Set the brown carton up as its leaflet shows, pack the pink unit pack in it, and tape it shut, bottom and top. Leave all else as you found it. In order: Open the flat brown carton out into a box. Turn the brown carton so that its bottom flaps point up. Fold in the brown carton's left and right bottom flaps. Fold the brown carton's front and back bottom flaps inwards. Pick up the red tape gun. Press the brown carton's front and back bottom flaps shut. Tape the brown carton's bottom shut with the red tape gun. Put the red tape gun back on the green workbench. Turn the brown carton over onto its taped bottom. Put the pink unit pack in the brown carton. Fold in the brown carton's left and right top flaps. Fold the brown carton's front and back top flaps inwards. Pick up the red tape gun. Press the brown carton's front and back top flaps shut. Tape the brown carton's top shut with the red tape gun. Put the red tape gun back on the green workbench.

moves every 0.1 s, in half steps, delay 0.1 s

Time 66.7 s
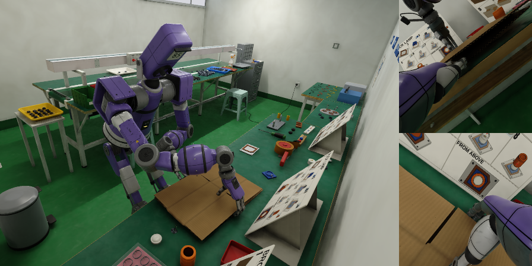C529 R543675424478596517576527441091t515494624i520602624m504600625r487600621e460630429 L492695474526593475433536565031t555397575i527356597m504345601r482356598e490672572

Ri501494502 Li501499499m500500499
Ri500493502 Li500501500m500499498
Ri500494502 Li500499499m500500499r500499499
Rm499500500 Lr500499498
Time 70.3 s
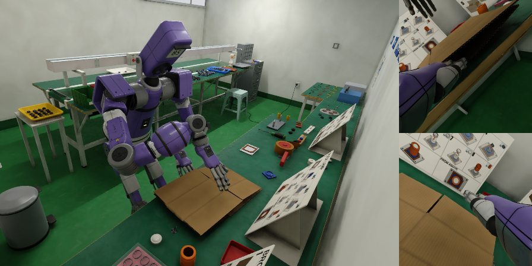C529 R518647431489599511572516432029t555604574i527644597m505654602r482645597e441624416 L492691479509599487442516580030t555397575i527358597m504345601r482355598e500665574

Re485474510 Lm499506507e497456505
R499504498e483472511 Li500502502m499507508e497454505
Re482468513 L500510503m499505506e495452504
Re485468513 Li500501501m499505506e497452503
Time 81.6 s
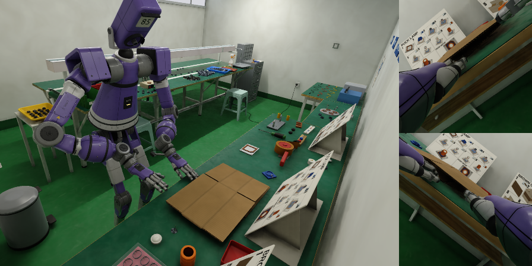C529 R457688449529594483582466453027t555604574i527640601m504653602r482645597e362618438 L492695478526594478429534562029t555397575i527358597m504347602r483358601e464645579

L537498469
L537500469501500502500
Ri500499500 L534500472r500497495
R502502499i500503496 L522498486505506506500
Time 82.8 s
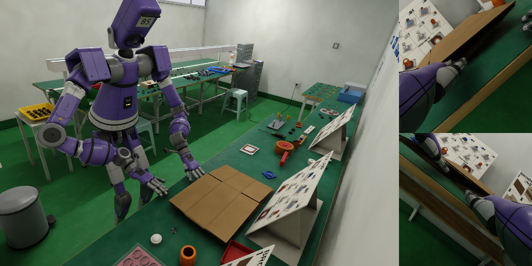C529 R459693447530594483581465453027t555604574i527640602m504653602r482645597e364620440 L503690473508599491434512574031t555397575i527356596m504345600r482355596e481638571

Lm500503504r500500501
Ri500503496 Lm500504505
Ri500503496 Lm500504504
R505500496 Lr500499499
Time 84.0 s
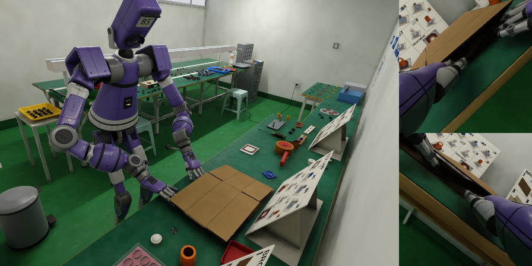C529 R475693435530594483581466453028t555604574i526641601m504653602r482645597e376621438 L503689473504600495436507577030t555397575i526357596m504345600r482355597e484636571

R525430518
R522428523e514474480
R516450516i501503496e511480485 Lm501507507r500498498
R507480505i501504494
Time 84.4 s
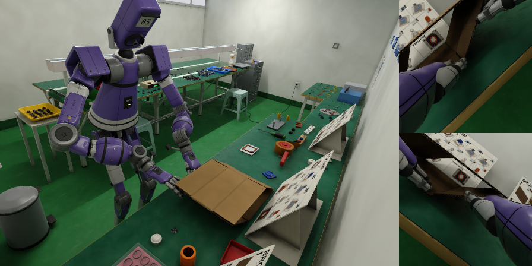C529 R481680438530594482581465453027t555604574i526640602m504653602r482645597e379617435 L503688473505600494436507577030t555397575i526357596m504346601r482355598e484636571

Ri501505494 Lr500498497
R501498502i502505493 Lm500507507
R503496503i502505492 L503508503501502502500m500507508r500501501
R508486509i502505492 L526516499495510497500
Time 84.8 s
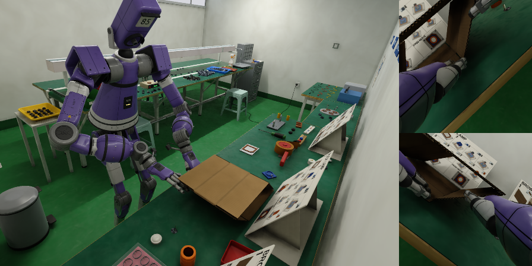C529 R481677439530594482581466453028t555604574i526640601m504653602r482645597e379616434 L503688473505600494436507577030t555397575i526357596m504346601r482354596e484636571

R514476517i501505492 L550524497488520492500
R522470523i502504492 L566528494487522490500
R527468529 L565526490488518492500
R534464537i503503492 L558520488492512496500
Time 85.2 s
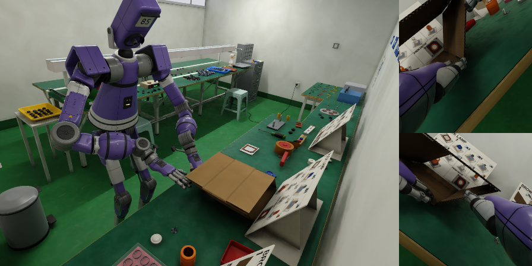C529 R484673442529594483581466452029t555604574i525643598m504653602r482645597e382616434 L512691472510598485446518582029t555397575i526357596m505348603r482355597e487634573

R542464546e546504505 L547512487497506500500
R548468554i500500502 L532508488m497505505
R553474560i499498505m503502498 L520508493
R554486564 Lm497504504
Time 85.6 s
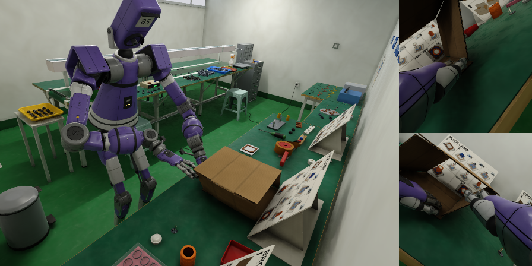C529 R492666451530594483581465452030t555604574i528646591m502652604r482645597e391617436 L522692469512597478452525584029t555397575i526357596m506348603r482355597e490632571

R557494564i499498503m504502498e568518534 Lm497504504
R549502555m505502497e560512531 L503504503m496503504
R542506546m505501498 L504500507
R528508534m505502497 L500496516
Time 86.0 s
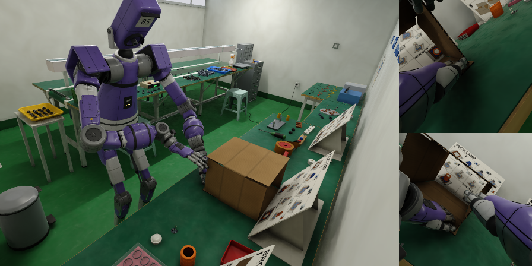C529 R502664464530594482581465452029t555604574i527643596m503653602r482645597e404621443 L522692469512597478452525584029t555397575i526357596m505347603r482355597e491631570

R518508521m504501498 L492492525504500502500m498503503
R510506512 L480492541m500501501e506494545
R508504509m502500500 L468492558
R506504508 L457494576m502498498
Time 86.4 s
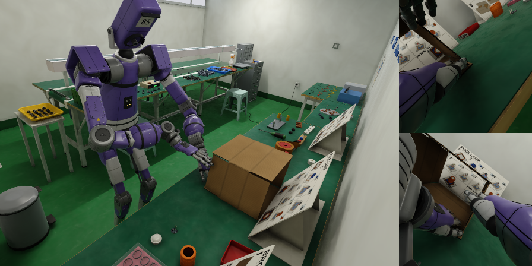C529 R507665469530594482581465452029t555604574i527643597m506654600r482645597e409623447 L521691474512597480452523585028t555397575i526357596m502350606r482355597e492630576

R506506508 L450494587m502498497
R508508509m501500501 L456492590
R510510512 L467490585m501499498
R516514516m500498502 L488486581
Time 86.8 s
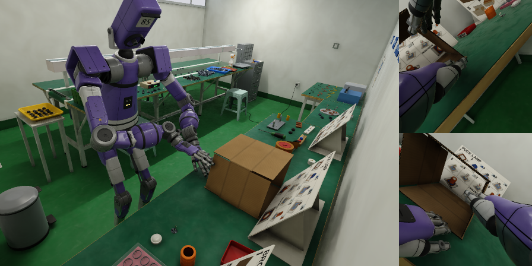C529 R508666471530594482581465453030t555604574i527643597m506656599r482645597e411624448 L511689491512597480452523584029t555397575i526357596m504348603r482355597e488630594

R518518519m500499501 L506482576
R518520521 L521478568
R518520521m501497504e521502519 L526478565
R513512515 L518486540
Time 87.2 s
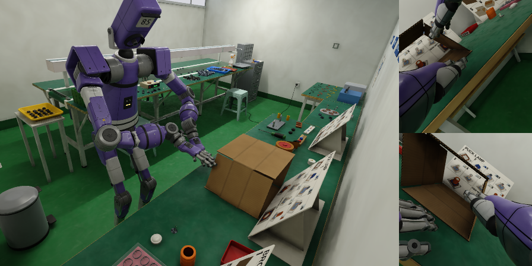C529 R512669474530594482581465453030t555604574i527643597m504656598r482645597e414625453 L511685507512597480452523585030t555397575i526357596m505347602r482355597e488622609

R505504506 L507494515
Rm502497503
hold
Rm502497503
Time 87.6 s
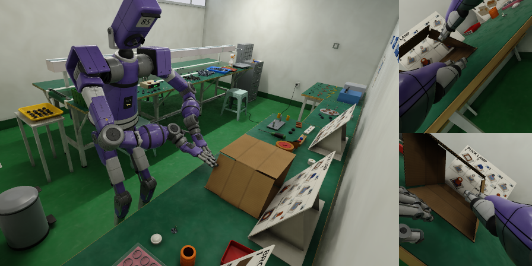C529 R513671476530594482581465453029t555604574i527643597m504654601r482645597e416625454 L513683513511597480452523585030t555397575i526357596m505347602r482355597e489617614

Rm502497503
hold
Rm502497503
Ri500499501m502497503
Rm502497504
hold
Ri500501499m501498503
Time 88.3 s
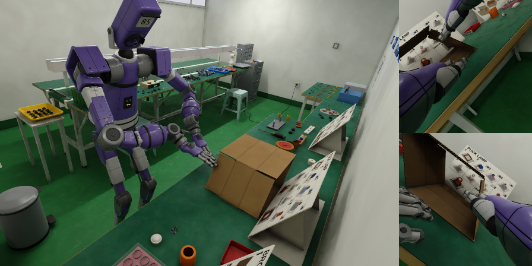C529 R513671476530594482581465453028t555604574i527642598m505653603r482645597e416625454 L513683513511597481452523585030t555397575i526357596m505347602r482355597e489617613

Ri499500501m501498502
hold
Ri499501500m502499501
Ri500501498
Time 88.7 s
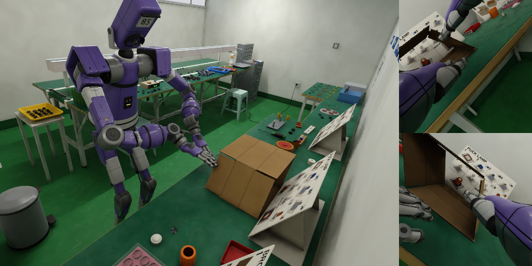C529 R513671476530594482581465453028t555604574i527642598m504652603r482645597e416625454 L513683513511597480452523585030t555397575i526357596m505347602r482355597e489617613

hold
hold
Rm501499501
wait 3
Rm501499500
hold
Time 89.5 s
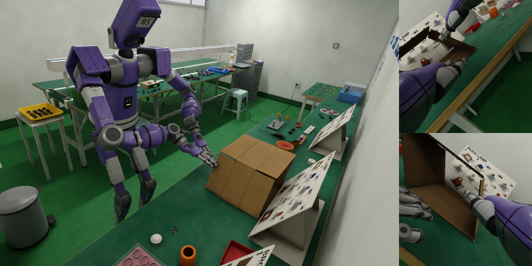C529 R513671476530594482581465453028t555604574i527641600m505653603r482645597e416625454 L513683513511597480452523585030t555397575i526357596m505347602r482355597e489617613

hold
Rm500498502
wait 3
Rm501499502
hold
hold
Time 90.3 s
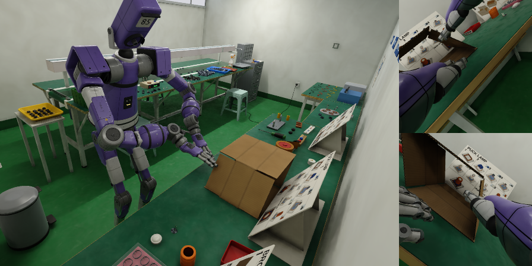C529 R513671476530594482581465453027t555604574i527641600m504652603r482645597e416625454 L513683513511597481452523585030t555397575i526357596m505347602r482355597e489617613

Rm501500500
Rm501501500
hold
Rm502500500
hold
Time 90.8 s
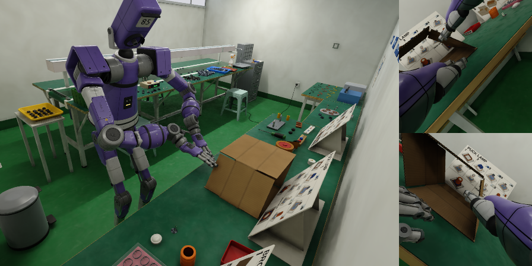C529 R513671476530594482581465453028t555604574i527641600m504654602r482645597e416625454 L513683513511597481452523585030t555397575i526357596m505347602r482355597e489617613

Rm502498502
Rm501501499
R496498495m501500499
R477482473m501501498
R453466445m501501499
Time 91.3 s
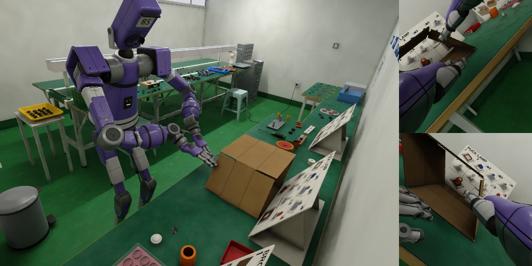C529 R513671476530594482581465453028t555604574i527641600m505654602r482645597e415625454 L513683513511597480452523585030t555397575i526357596m505347602r482355597e489617613

R439466428m500501500e434474435
R435476424m499499501e429470437
R435492424e424472447
R435506426e421476459
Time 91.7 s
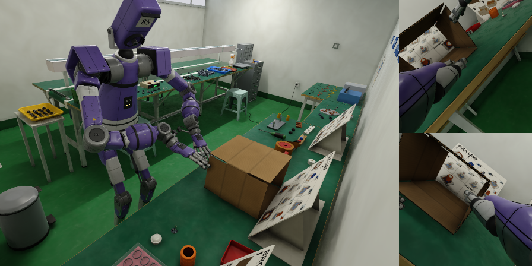C529 R502664462530594482581465453028t555604574i527641600m505654602r482645597e403621442 L513683513511597480452523585030t555397575i526357596m505347602r482355597e489617613

R435522426e422478467
R442528431e430480476
R464522457
R486508483
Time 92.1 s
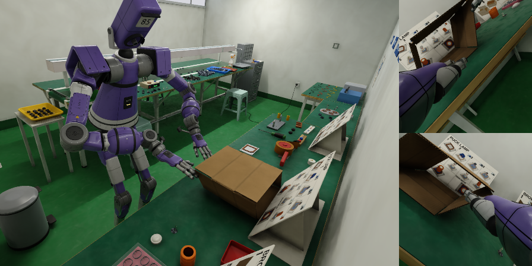C529 R488668447530594482581465453028t555604574i527641600m504653602r482645597e387616434 L513683513511597480452523585030t555397575i526357596m505347602r482355597e489617613

hold
hold
R497508497500496500500 L506508464500502500500
R492518494500492500500 L513516426500506500500e520532434
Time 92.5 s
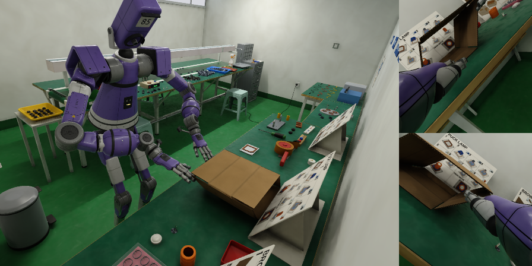C529 R487669445530594482581465453028t555604574i527641600m504653602r482645597e385615434 L513683513511597480452523585030t555397575i526357596m505347602r482355597e489617613

R488524489500492500500 L521518407500508500500e527532417
R488522489500494500500 L527516411500508500500e525522418
R488520489 L535514421500508500500e527510420
R488522489501498502500 L542512425500508500500
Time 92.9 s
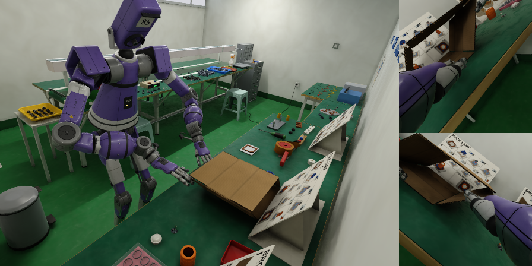C529 R485673443531594484583465457028t555604574i527641600m504653602r482645597e382615433 L518687495510597480456522587030t555397575i526357596m505347602r482355597e493623598

R491520489 L548510433500508500500
R494514492 L552508438497506500500
R498506494 L551506449
R499502498 L545506457500502500500
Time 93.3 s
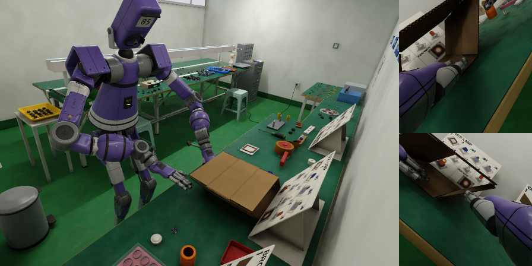C529 R483677441530594485584466458028t555604574i527641600m504653602r482645597e380615434 L527689481509597480461522589030t555397575i526357596m505347602r482355597e500622582

L528510474
L511514491
L500518500
R500500500 L498516501
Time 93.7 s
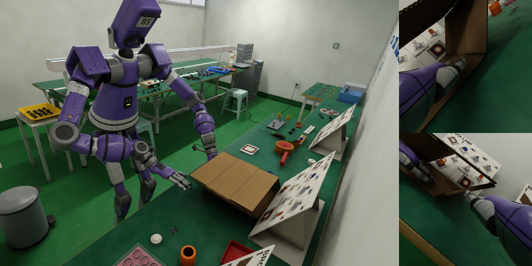C529 R483677441530594485584466458028t555604574i527641600m504653602r482645597e380615434 L534692475509598480462522590030t555397575i526357596m505347602r482355597e502620573

L498512501
Li500501501m500501502
hold
R500500500 Lm500503504
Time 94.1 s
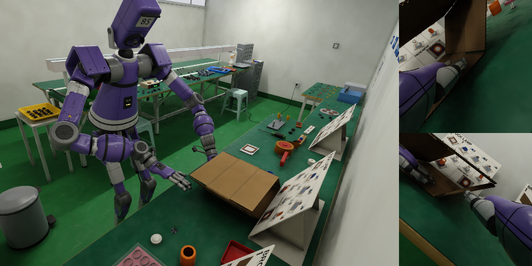C529 R483677441530594485584466458028t555604574i527641600m504653602r482645597e380615434 L534693475509597478462524589031t555397575i526356596m504344599r482354596e501621572

R503500497 Li501501502
R521496488 Lm500504505
R540490479 Lm500503504
R548480486
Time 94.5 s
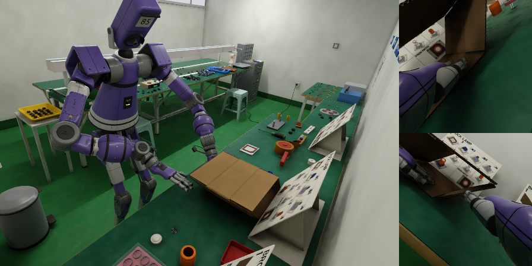C529 R485677439530594485584466458028t555604574i527641600m504653602r482645597e381615434 L534693475510597478462524589031t555397575i527356596m504345600r482354597e501621572

R545470507 Lm500504505
R543458526e541492496 Lm500505505
R546452545e547494500 Lr500501501
R549458555499498498500e552500509
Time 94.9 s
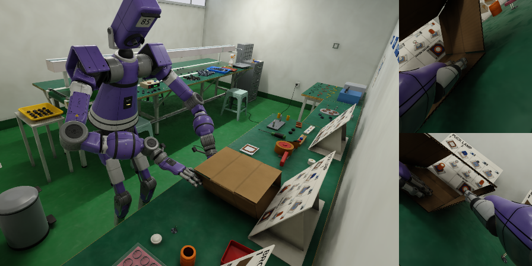C529 R495669442530594485584466457028t555604574i526641601m504653602r482645597e389614433 L534693475510597478462524589031t555397575i527356597m504345600r482354597e501622572

R550466560i501503495e555506516 L500506503
R552478561500496500500i501504494e559508523 L503506503504504502500m500505505
R553490563500494500500i502504494e557510527 L504506505504506502500
R554500561500490500500i502504493e556508529 L505506506504510502500m500505506
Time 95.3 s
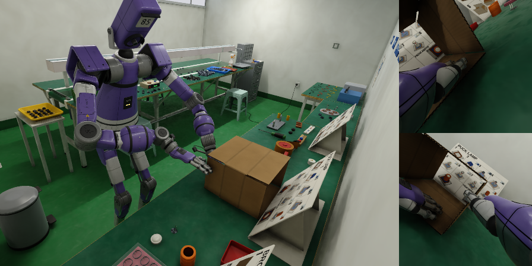C529 R505663455531594485585466459028t555604574i526641600m504653602r482645597e401615436 L534693475509597478463524590030t555397575i527356597m504346600r482355597e502621572

R551512557500488500500i502504493e549510530 L505508506504510502500m500505506
R545518551500488500500i502503493e544512531 L505506506504508502500i500501501
R540524545500492500500i502503493e538512533 L502506506504506502500
R534528540e534514534 L502506506
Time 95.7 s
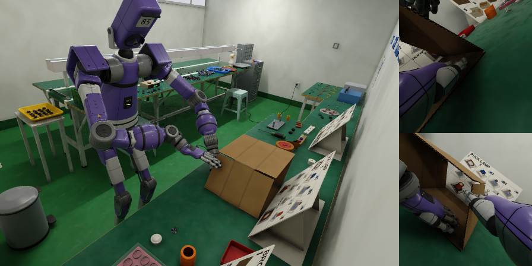C529 R515666466532594488587466465030t555604574i526644595m504653602r482645597e412617443 L535693475508597477469525592030t555397575i527357597m504346601r482355597e505617571

R528526536499498498500i502500497 L501506504m501506507
R515516521i502501498
R506506508500498500500 Li499501501
R502502499i502500500
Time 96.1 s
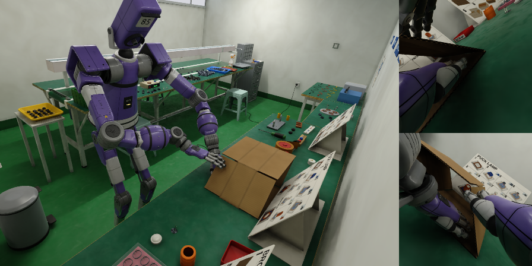C529 R520670473532594488588465467030t555604574i527646591m504653602r482645597e418620450 L536693476508597477470525592030t555397575i527357597m505346601r482355597e506615570

Ri502500502 Lm500507507
Ri501499502
Ri500499503
R502500499
R503502497i500499503
